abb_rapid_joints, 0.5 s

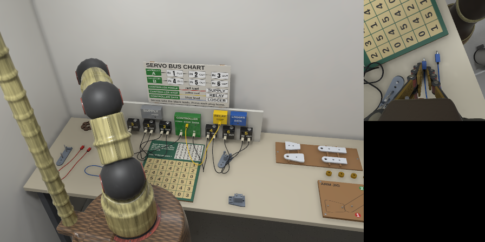R joints -36 37 52 71 -14 28 155, 460 271 23, -4 -17 -98, -96 29 -1, 12. Torso joints 359. Base. Camera -543 -373 1264, 74 24 -63, 27 -96 -5
MoveAbsJ [-35.7,36.6,52.0,71.4,-13.8,28.1,155.1], vmax, fine, tool0;
g_MoveTo 12.1;
Set_torso [358.6];
Set_base [0.0,0.0,0.0];

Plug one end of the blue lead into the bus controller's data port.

MoveAbsJ [-36.2,32.2,51.4,74.2,-12.9,30.0,153.5], vmax, fine, tool0;
g_MoveTo 0.0;
